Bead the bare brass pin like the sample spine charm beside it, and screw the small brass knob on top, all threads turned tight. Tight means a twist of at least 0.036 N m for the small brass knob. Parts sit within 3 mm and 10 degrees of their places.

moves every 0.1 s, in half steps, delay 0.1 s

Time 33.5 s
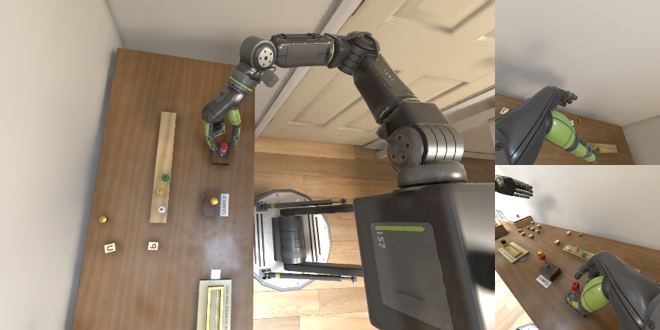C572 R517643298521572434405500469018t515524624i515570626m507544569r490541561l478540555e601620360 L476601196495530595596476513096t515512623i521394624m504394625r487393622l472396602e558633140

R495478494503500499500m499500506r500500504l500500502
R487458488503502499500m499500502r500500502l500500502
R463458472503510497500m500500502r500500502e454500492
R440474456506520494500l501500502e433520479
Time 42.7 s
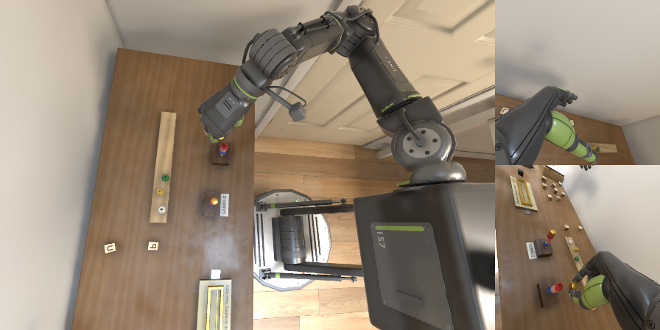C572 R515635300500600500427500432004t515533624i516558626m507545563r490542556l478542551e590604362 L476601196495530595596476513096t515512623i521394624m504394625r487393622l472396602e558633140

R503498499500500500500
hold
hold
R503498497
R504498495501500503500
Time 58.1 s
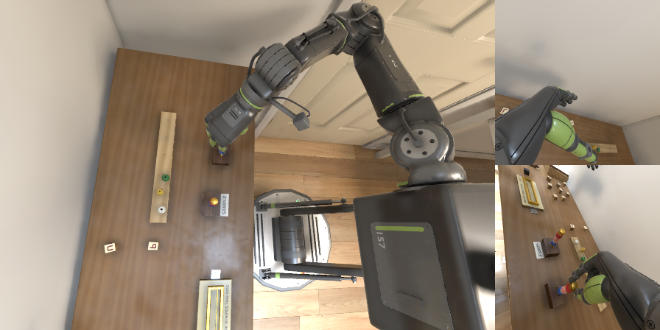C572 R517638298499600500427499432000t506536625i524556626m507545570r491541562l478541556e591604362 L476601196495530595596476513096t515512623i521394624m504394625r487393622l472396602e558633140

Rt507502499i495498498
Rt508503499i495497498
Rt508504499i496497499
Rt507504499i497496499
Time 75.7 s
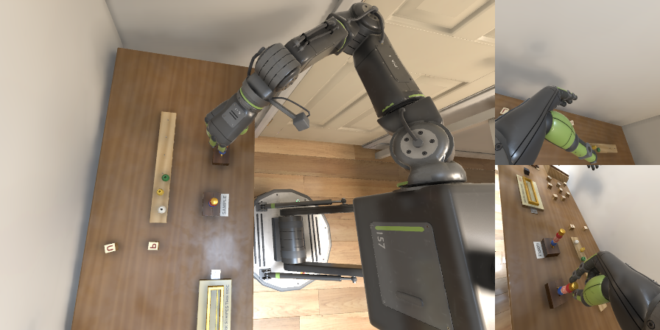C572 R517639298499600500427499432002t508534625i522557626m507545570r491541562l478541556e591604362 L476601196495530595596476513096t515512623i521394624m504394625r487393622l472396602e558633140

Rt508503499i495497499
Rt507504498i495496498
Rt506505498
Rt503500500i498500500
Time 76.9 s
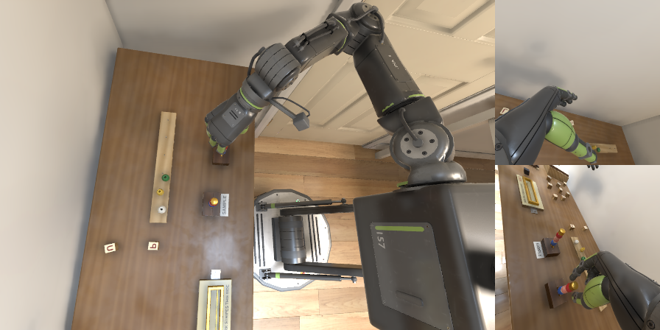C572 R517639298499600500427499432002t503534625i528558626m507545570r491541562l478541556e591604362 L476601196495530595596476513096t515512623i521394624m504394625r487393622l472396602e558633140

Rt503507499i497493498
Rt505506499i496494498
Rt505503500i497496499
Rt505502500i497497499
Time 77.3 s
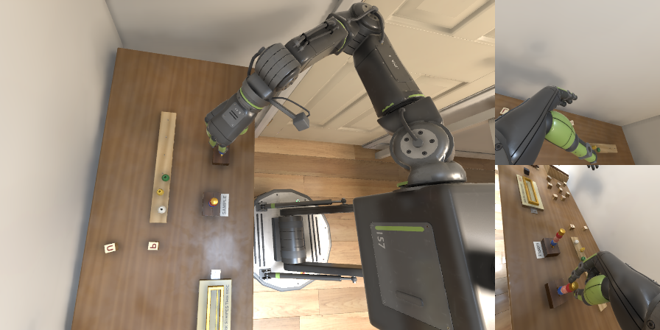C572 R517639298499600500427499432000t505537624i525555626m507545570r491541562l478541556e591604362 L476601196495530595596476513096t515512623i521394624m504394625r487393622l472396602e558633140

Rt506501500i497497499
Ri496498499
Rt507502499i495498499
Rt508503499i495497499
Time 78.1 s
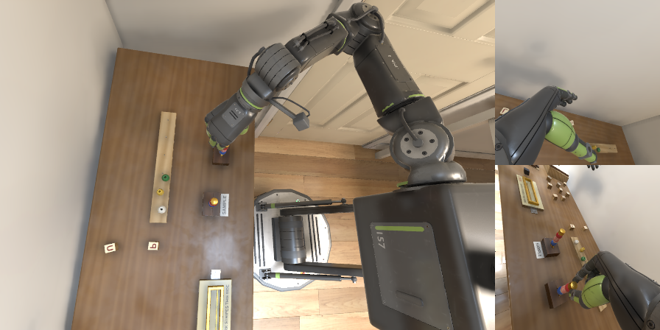C572 R517639298499600500427499432004t515532625i516558626m507545570r491541562l478541556e591604362 L476601196495530595596476513096t515512623i521394624m504394625r487393622l472396602e558633140

Rt501496499i499504499
Ri499505500
Rt496497500i503503500
Rt491501500i508500500
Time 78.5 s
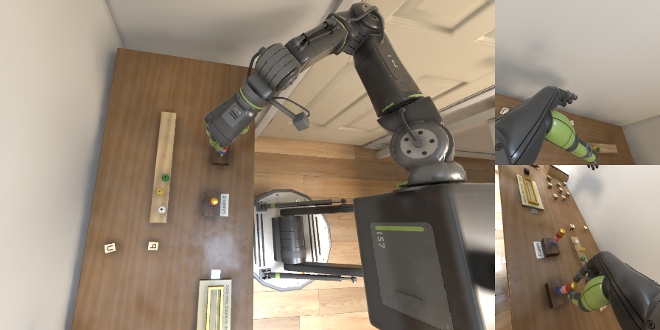C572 R517639298499600500427499432011t514528624i517563626m507545570r491541562l478541556e591604362 L476601196495530595596476513096t515512623i521394624m504394625r487393622l472396602e558633140

Rt488505500i512496500
Rt490506500i510494500
R501498498t496507500i504494500
Rt501506500i498494499
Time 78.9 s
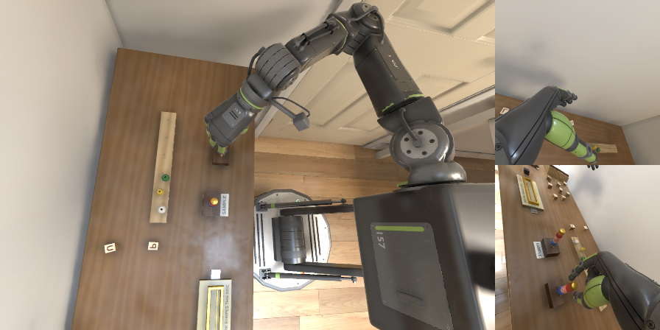C572 R517639298499600500427499432001t503535624i528556626m507545570r491541562l478541556e591604362 L476601196495530595596476513096t515512623i521394624m504394625r487393622l472396602e558633140

Rt505507500i496493499
Rt505504500i496495499
Rt505503500i497497499
Rt505502500i497497499
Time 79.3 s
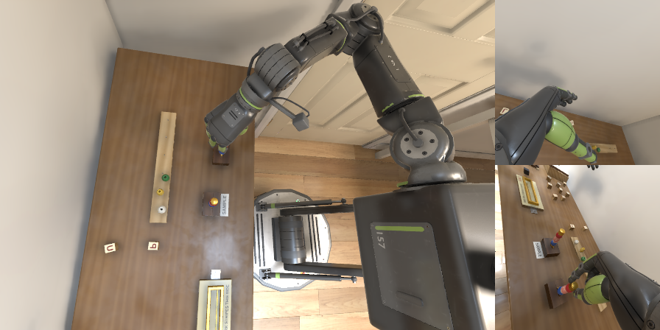C572 R517639298499600500427499432000t505537625i525555626m507545570r491541562l478541556e591604362 L476601196495530595596476513096t515512623i521394624m504394625r487393622l472396602e558633140

Rt506502500i496498499
Rt507502499i496498499
Rt508502499i495498499
Rt508503498i495497498
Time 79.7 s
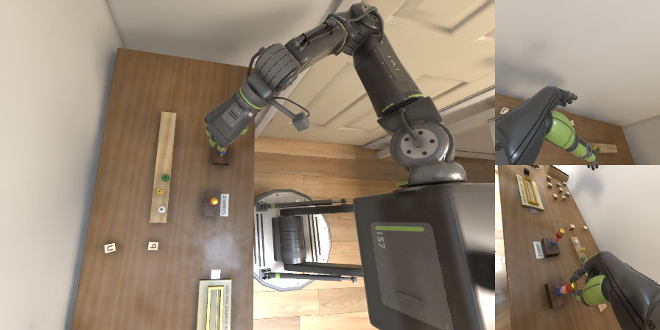C572 R517639298499600500427499432003t510533625i519558626m507545570r491541562l478541556e591604362 L476601196495530595596476513096t515512623i521394624m504394625r487393622l472396602e558633140

Rt507504498i496496498
Rt506505499
Rt503500500i499500500
Rt502497500i499503500
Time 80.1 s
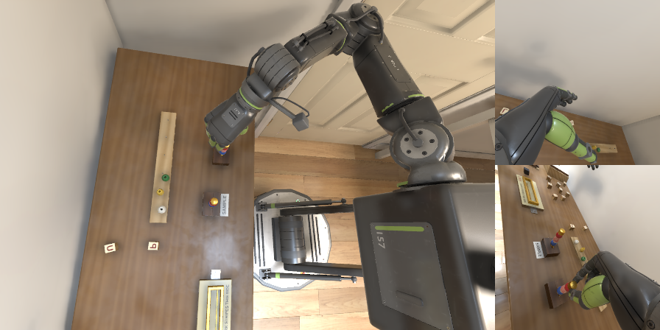C572 R517639298499600500427499432005t516532625i516559626m507545570r491541562l478541556e591604362 L476601196495530595596476513096t515512623i521394624m504394625r487393622l472396602e558633140

Rt501496500i499505500
Rt498496500i501504500
Rt492499500i506501500
R503498499t488503500i510497500
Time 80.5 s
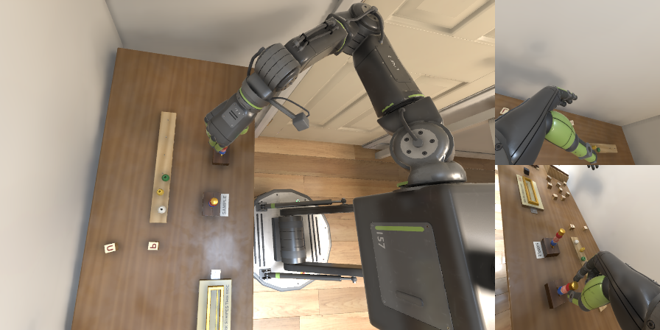C572 R517639298499600500427499432010t511529625i519562626m507545570r491541562l478541556e591604362 L476601196495530595596476513096t515512623i521394624m504394625r487393622l472396602e558633140

Rt488506500i511494500
Rt494507500i507494500
Rt500507499i501494499
Rt504507499i496494499
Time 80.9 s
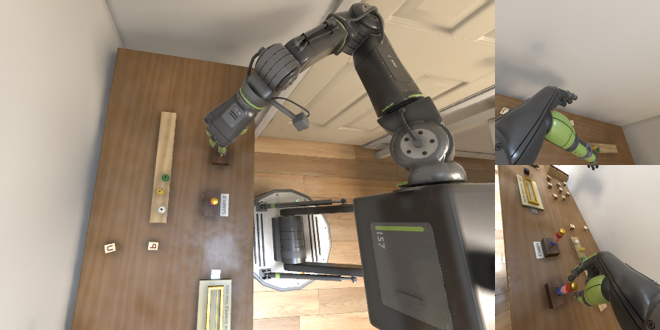C572 R517639298499600500427499432000t504537624i527555626m507545570r491541562l478541556e591604362 L476601196495530595596476513096t515512623i521394624m504394625r487393622l472396602e558633140

Rt505506499i495494499
Rt505502500i497496499
Ri498497499
Rt506501500i497498499
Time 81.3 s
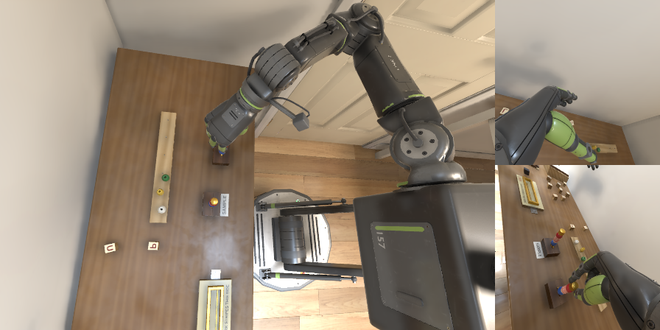C572 R517639298499600500427499432000t505536625i524555626m507545570r491541562l478541556e591604362 L476601196495530595596476513096t515512623i521394624m504394625r487393622l472396602e558633140

Rt507502499i496498498
Rt507502499i495498498
Rt508503499i495497499
Rt508504499i496496499
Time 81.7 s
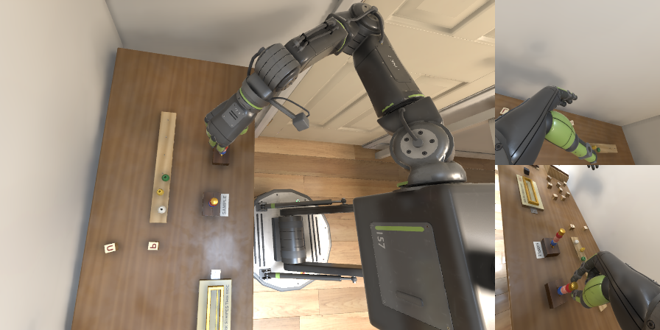C572 R517639298499600500427499432004t511533625i518559626m507545570r491541562l478541556e591604362 L476601196495530595596476513096t515512623i521394624m504394625r487393622l472396602e558633140

hold
Rt505505499
Rt502498500i499502500
Rt502495500i499504500
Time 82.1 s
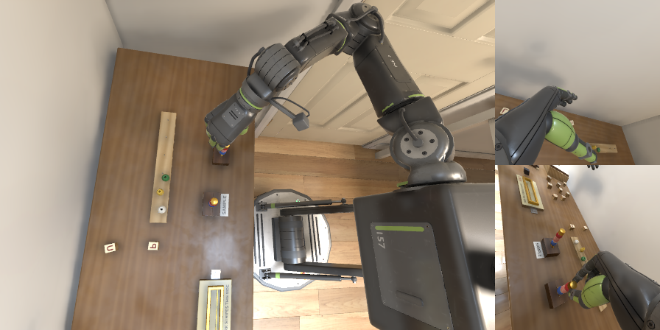C572 R517639298499600500427499432005t516533625i516559626m507545570r491541562l478541556e591604362 L476601196495530595596476513096t515512623i521394624m504394625r487393622l472396602e558633140

Rt500496499
Rt495498500i504503500
Rt489502500i509499500
Rt487505500i511496500
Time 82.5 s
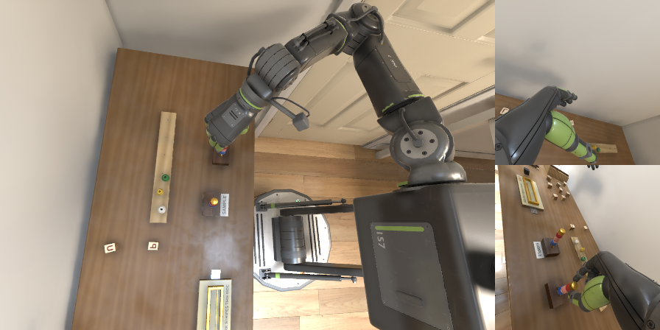C572 R517639298499600500427499432010t511529625i520562626m507545570r491541562l478541556e591604362 L476601196495530595596476513096t515512623i521394624m504394625r487393622l472396602e558633140

Rt491507499i508494499
Rt497506499i503494499
Rt503506500i498494499
Rt505506500i496494499
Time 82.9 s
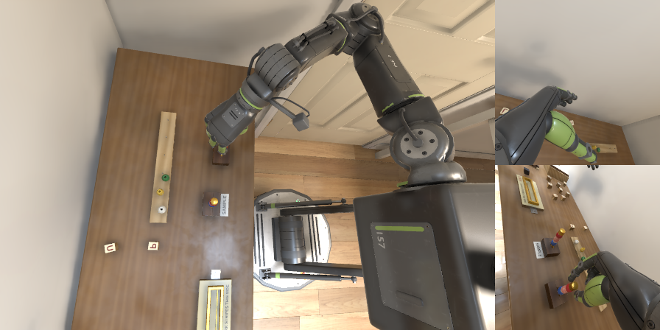C572 R517639298499600500427499432000t504536624i527555626m507545570r491541562l478541556e591604362 L476601196495530595596476513096t515512623i521394624m504394625r487393622l472396602e558633140

Rt505504500
Ri497497499
Rt505502500
Rt506501500i496498499
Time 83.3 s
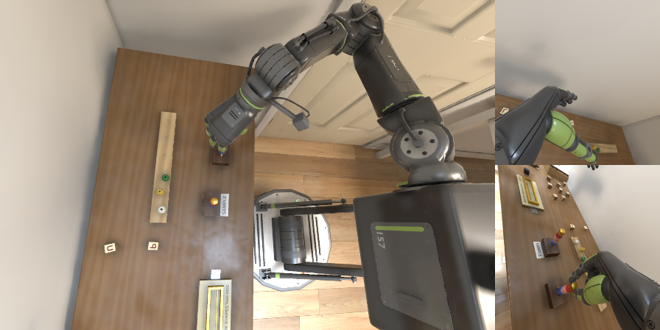C572 R517639298499600500427499432000t505537625i524556626m507545570r491541562l478541556e591604362 L476601196495530595596476513096t515512623i521394624m504394625r487393622l472396602e558633140

Rt508501499i496498498
Rt508502499i495497499
Rt508503499i495497499
Rt507504499
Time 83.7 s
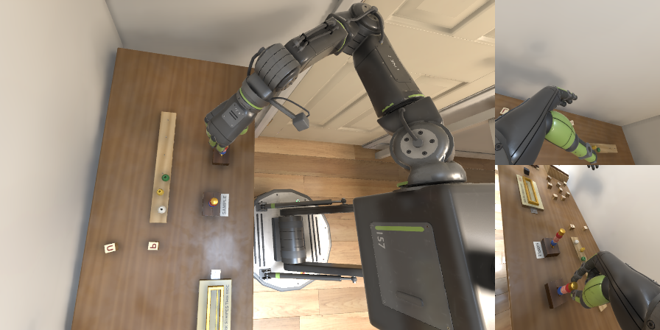C572 R517639298499600500427499432004t512533625i518559626m507545570r491541562l478541556e591604362 L476601196495530595596476513096t515512623i521394624m504394625r487393622l472396602e558633140

hold
Rt503500500i499500500
Rt502497500i499504500
Rt501496499i499505499
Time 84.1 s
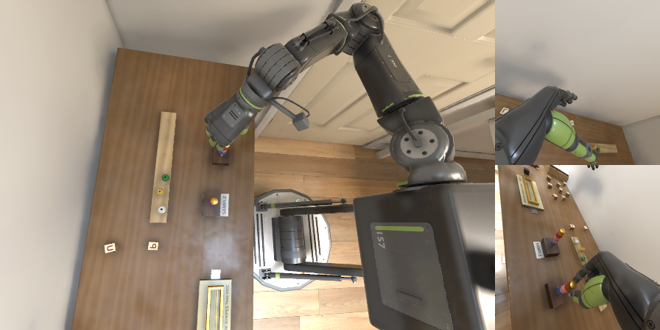C572 R517639298499600500427499432007t516531625i516561626m507545570r491541562l478541556e591604362 L476601196495530595596476513096t515512623i521394624m504394625r487393622l472396602e558633140

Rt497497499i502503499
Rt491499500i507500500
Rt488503500i511497500
Rt489506500i511494500
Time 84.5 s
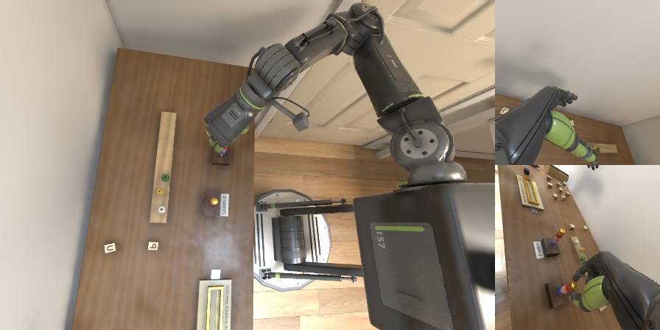C572 R517639298499600500427499432009t508530625i522562626m507545570r491541562l478541556e591604362 L476601196495530595596476513096t515512623i521394624m504394625r487393622l472396602e558633140

Rt495507500i505494500
Rt500507500i499494500
Rt505507500i496494499
Rt506504500i496495499
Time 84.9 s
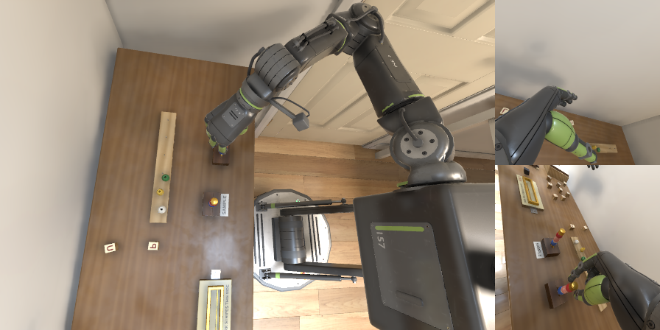C572 R517639298499600500427499432000t504537625i526555626m507545570r491541562l478541556e591604362 L476601196495530595596476513096t515512623i521394624m504394625r487393622l472396602e558633140

hold
Ri497497499
Rt505502499i496497498
Rt507502499i496498498
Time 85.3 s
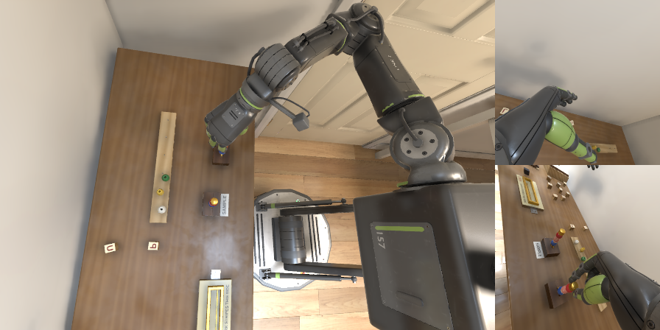C572 R517639298499600500427499432000t506535625i523556626m507545570r491541562l478541556e591604362 L476601196495530595596476513096t515512623i521394624m504394625r487393622l472396602e558633140

Rt508502499i496498499
Rt508503499i495497499
Rt507504499
Rt506504498
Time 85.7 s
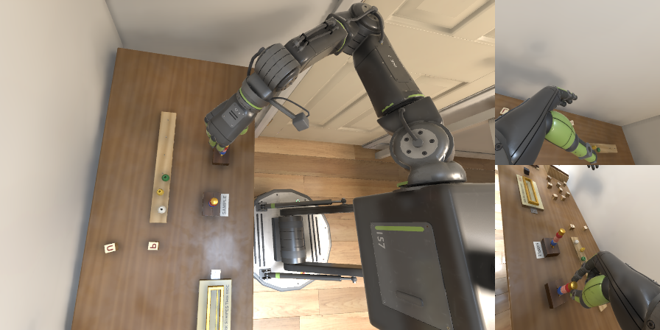C572 R517639298499600500427499432004t514533625i517559626m507545570r491541562l478541556e591604362 L476601196495530595596476513096t515512623i521394624m504394625r487393622l472396602e558633140

Rt504500500i499500500
Rt502498500i499502500
Rt501495500i499504500
Rt499496499i500504499
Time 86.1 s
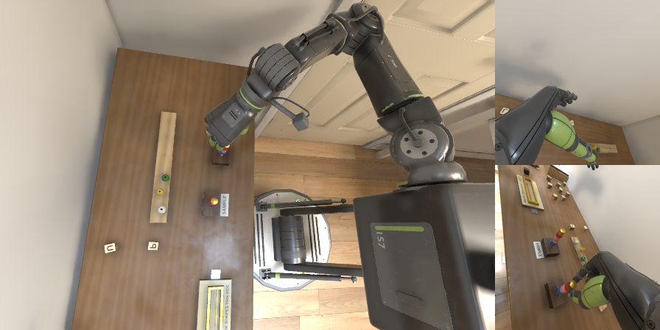C572 R517639298499600500427499432007t516531625i516561626m507545570r491541562l478541556e591604362 L476601196495530595596476513096t515512623i521394624m504394625r487393622l472396602e558633140

Rt494498500i505502500
Rt489502500i510498500
Rt487506500i511495500
Rt492507500i507494500
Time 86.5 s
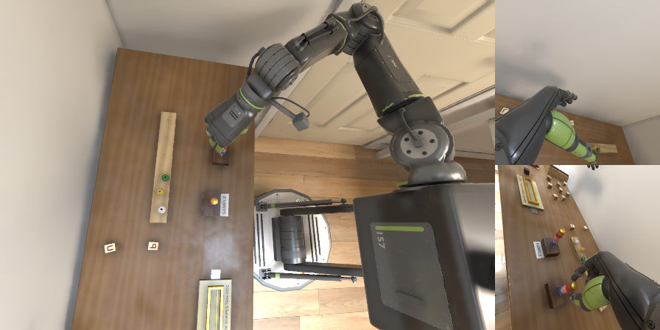C572 R517639298499600500427499432005t504532625i527559626m507545570r491541562l478541556e591604362 L476601196495530595596476513096t515512623i521394624m504394625r487393622l472396602e558633140

Rt498507499i501494499
Rt504507500i497493499
Rt505506500i496494499
Rt505503500i497496499
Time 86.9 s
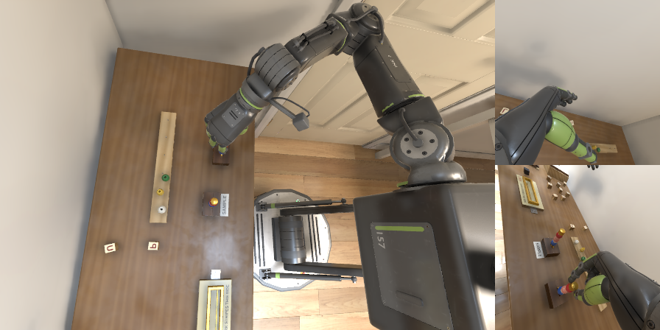C572 R517639298499600500427499432000t504537625i526555626m507545570r491541562l478541556e591604362 L476601196495530595596476513096t515512623i521394624m504394625r487393622l472396602e558633140

Ri497497499
Rt506502499
Rt506502499i496498498
Rt508502499i496498498
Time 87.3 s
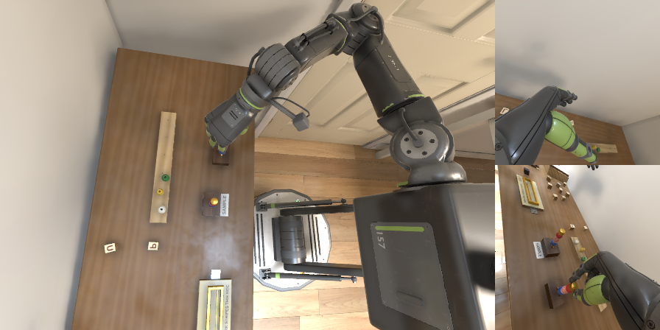C572 R517639298499600500427499432001t507535625i522557626m507545570r491541562l478541556e591604362 L476601196495530595596476513096t515512623i521394624m504394625r487393622l472396602e558633140

Rt508502499i495498498
Rt508503499i495497499
Rt507504499
hold
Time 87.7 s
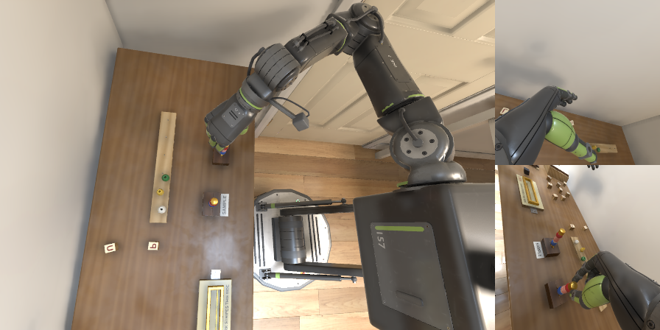C572 R517639298499600500427499432004t515533625i516559626m507545570r491541562l478541556e591604362 L476601196495530595596476513096t515512623i521394624m504394625r487393622l472396602e558633140

Rt502499500i499501500
Rt501496500i499504500
Rt500496500i499504500
Rt496497500i503503500
